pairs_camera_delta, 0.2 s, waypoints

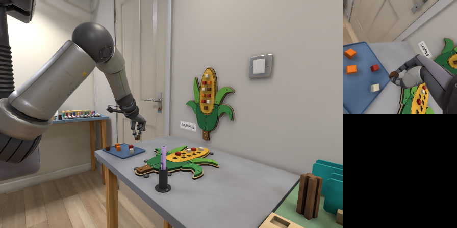R -156 99 798, -2 99 13, 48 -11 87, 5, tips 12 26 104, 13 51 105, 6 38 53, -9 36 47. Base. Camera 286, 2 -99 -13

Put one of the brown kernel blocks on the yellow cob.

position x=+57 y=+4 z=-33 rotation rx=-0.1 ry=+7.4 rz=+1.0 grip=-5 thumb thumb_x=+1 thumb_y=+13 thumb_z=-4 index index_x=+2 index_y=-13 index_z=-5 middle middle_x=+0 middle_y=+0 middle_z=+0 ring ring_x=+0 ring_y=+0 ring_z=+0
